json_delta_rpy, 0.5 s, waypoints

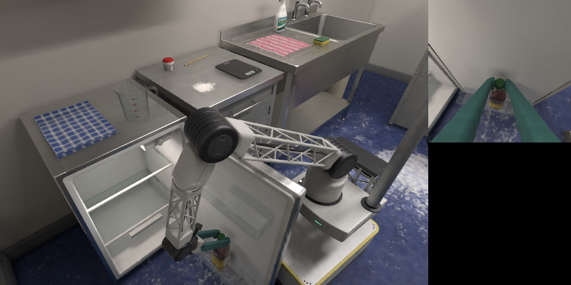R 559 -174 158, -65 -18 -74, -27 96 0, 39. Camera 999 416 1414, -43 -64 -63, -83 56 0

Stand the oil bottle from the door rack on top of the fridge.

{"arm": {"position": {"x": 1.3, "y": -0.4, "z": 74.2}, "rotation": {"roll": 0.0, "pitch": -0.1, "yaw": 0.0}, "grip": 0.16}}
